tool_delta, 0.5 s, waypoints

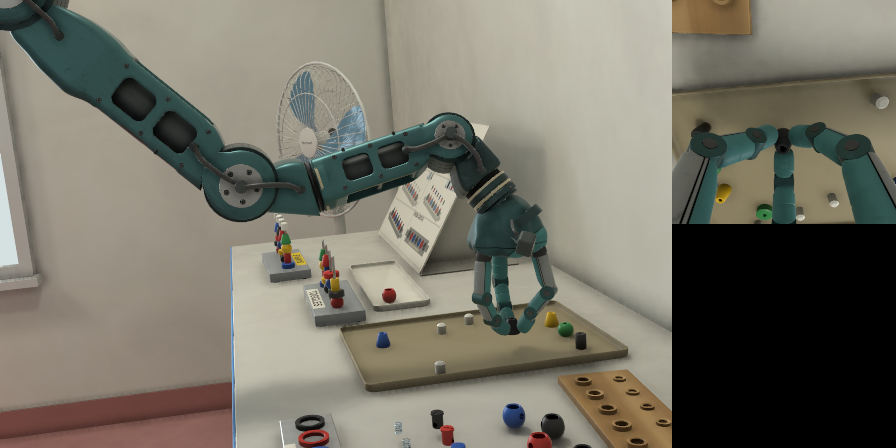R 196 329 999, 0 100 0, -89 0 46, 12, tips 0 -15 152, 12 7 152, -12 7 152. Base. Camera 1163, -2 18 98, 100 9 0

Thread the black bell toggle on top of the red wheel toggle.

R455601460499500480488t500507497i490494494m511494494 B500500500
